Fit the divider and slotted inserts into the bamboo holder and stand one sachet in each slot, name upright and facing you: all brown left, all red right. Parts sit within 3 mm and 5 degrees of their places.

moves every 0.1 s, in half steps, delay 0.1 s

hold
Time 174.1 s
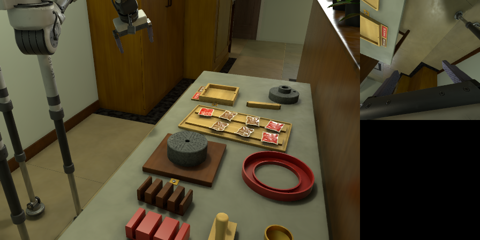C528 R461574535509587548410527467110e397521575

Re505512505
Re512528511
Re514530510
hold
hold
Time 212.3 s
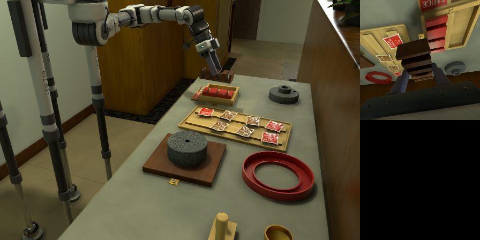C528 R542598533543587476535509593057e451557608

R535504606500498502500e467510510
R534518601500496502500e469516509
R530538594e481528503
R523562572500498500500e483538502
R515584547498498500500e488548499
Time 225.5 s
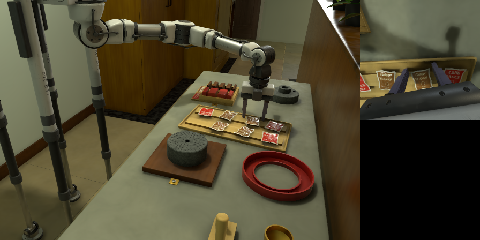C528 R572631496499600500597501474052e506565557

hold
hold
hold
hold
R500492500516498496500
R500482498531498491500
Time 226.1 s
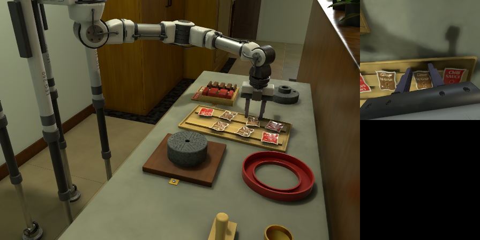C528 R572630496500600504597501474041e507564556

R498474491538498489500
R496470491537500491500
R495468486531500493500
R496464483520500495500e509466465
R495460480509500498500
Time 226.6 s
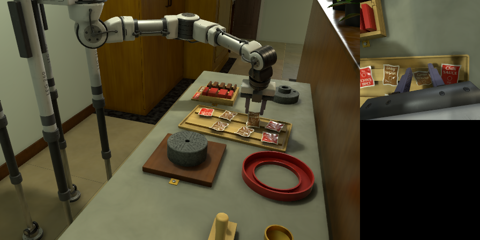C528 R571622493508594532597500474041e511555545

R494458482
R496454484
R497450487
R498466493
R499488498
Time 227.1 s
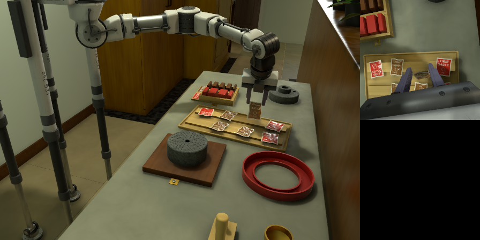C528 R570611489508594533597500474041e511550542

hold
hold
hold
hold
R501484502502508499500
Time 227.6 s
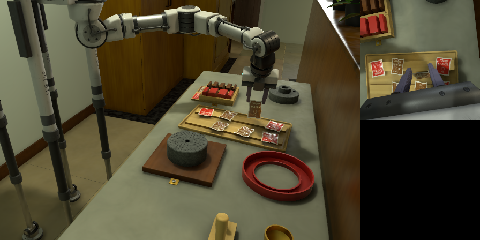C528 R570611489508594533597501474041e511550542

R500464506504516499500e494470509
R500452515507524498500
R500450525507532496500
R499458537509536496500
R496470548509536496500
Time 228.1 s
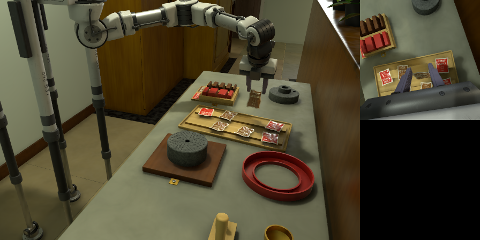C528 R570600494519592535588500452041e508542549

R496482555507536496500
R496492559508536494500e466478568
R496496559508536494500e462480569
R496498559508536494500e460486568
R496500557506536493500e456492569
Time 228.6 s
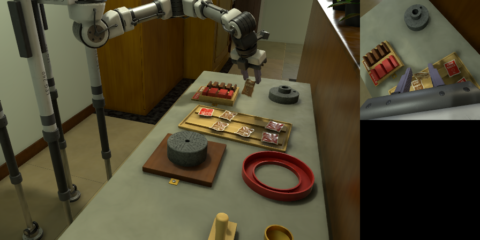C528 R569597509535588532567500426041e500537566

R496500557506536493500e452492568
R494498556506536493500e445494571
R494498556504536491500e442496568
R494500556504536491500
R496498557504536493500
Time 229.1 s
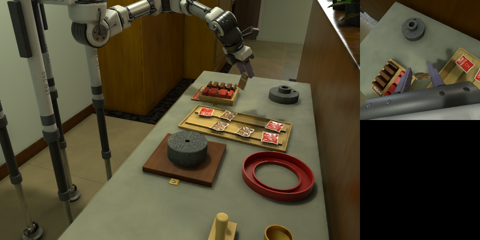C528 R567597524551583522539500408041e485536584

R494498556502536492500
R494498556502536490500e425512561
R494498556502536490500e425508553
R495500554502536490500e424512549
R493500554500536492500e423518544
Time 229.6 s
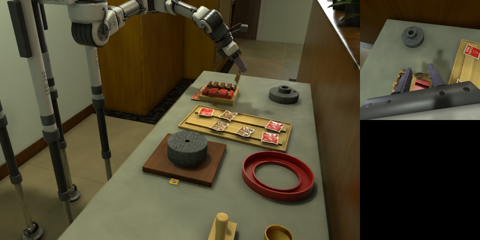C528 R566597539562578504506500400041e466539599

R491500553500536492500e422518540
R493498554499536489500e425522535
R491502553499536489500e431522528
R492516549498536491500
R492528541498532493500
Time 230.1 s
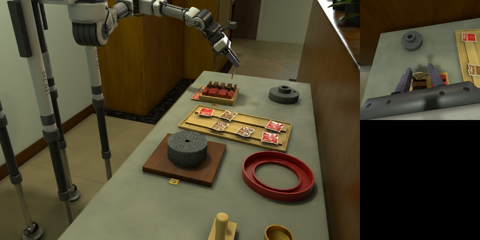C528 R564598552566573482474500404041e447545608

R496538526499520496500
R499542512
R499528504
R500510500
hold
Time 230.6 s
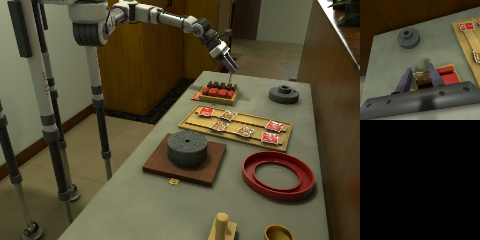C528 R563605556566571475465500406041e444552610

hold
hold
hold
hold
R510506501502492499500
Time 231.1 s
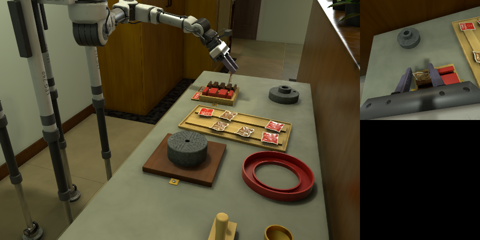C528 R563605556566571476466500406041e444551610

R519512499502484499500
R517516496e520498495
R511514497e516502496
R506510500
R504510499
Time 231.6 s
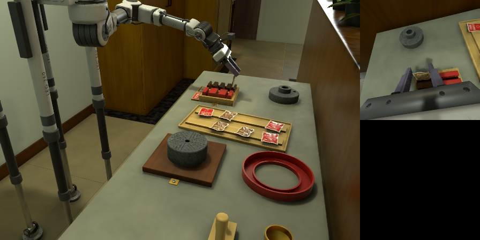C528 R567608556568571481472501404041e448552609

R498514501501498496500
R491514502500498494500
R487514503498500493500
R486514505498500493500
R491516504
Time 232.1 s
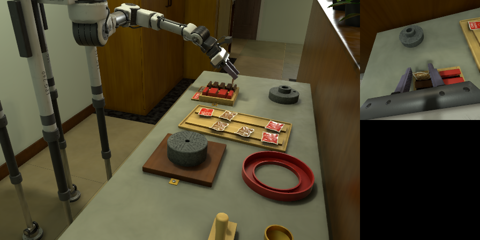C528 R565612556571568481473501404041e444558610

R496516501499500498500
R498514500
R498512500
hold
hold
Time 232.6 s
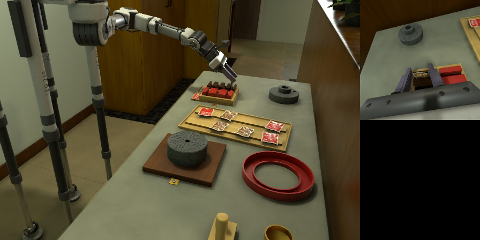C528 R564615556572567480473501404041e443561610

hold
R500500500500500500518
hold
hold
hold
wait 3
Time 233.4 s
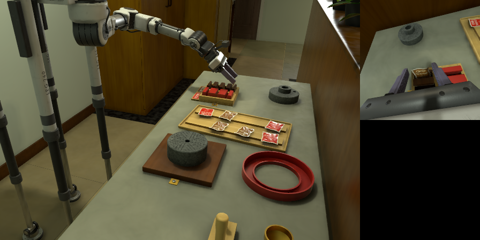C528 R564615556572567480473501404059e443561610

hold
R500480494501504502500
R498464483501510504500
R495470462502522509500e522442493
R494490443505530512500e536450488
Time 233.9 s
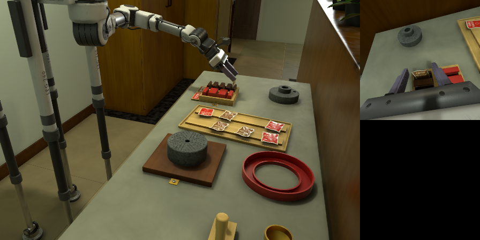C528 R564611554569569477468501405059e445554610

R495500431507534514500e545464485
R491502428507536514500e548480483
R491502430507536514500
R491502430509536513500
R491504430509536513500
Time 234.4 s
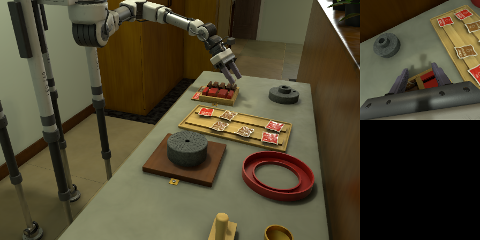C528 R561611534548579462437501422059e458549605

R490502432511536513500e556498475
R490502434512534511500e554492472
R492502434512534509500e555490469
R492502434512536509500e559494463
R492500434512536509500
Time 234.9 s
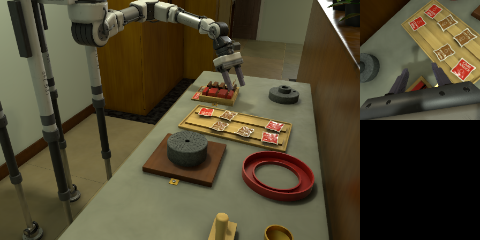C528 R559611518529586458417501444059e473547597

R492502434515534508500
R490504434515534508500
R492502434515536506500e556492450
R493502436516536504500e555484444
R493500436516534504500
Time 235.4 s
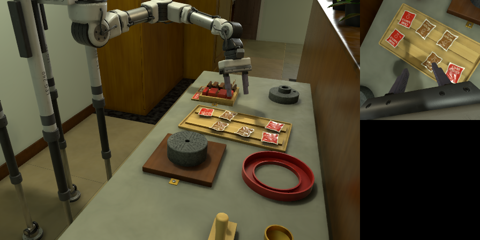C528 R556612499509593465403500477059e488545584

R493500436516534504500
R493502436514534501500
R493502436515536500500e546488433
R493502436515536500500
R495500437517534498500
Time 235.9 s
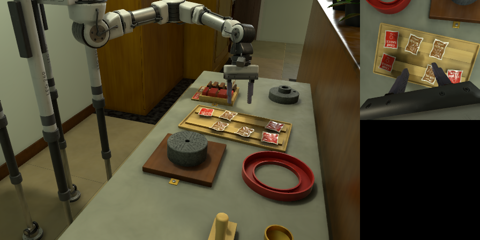C528 R554612484498597476400500506059e501543567

R495500439517534498500
R495502439515536498500
R497510439514536495500e529494425
R498520444514534493500
R499534456514532493500
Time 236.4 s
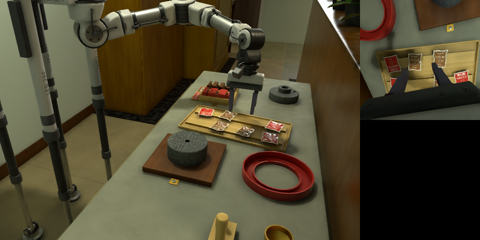C528 R553614468496600491408500538059e509542547

R500546469514530493500
R500548484510524494500
R500542494505514497500
R500526500
R502510500500502500500
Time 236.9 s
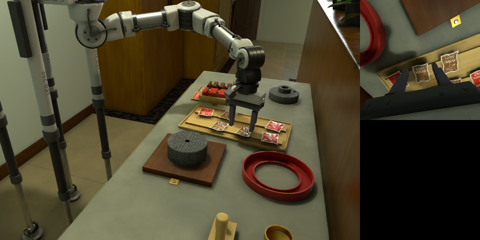C528 R553624462499600500417499556059e511547540

Re498490500
hold
hold
hold
R500512500500498498500
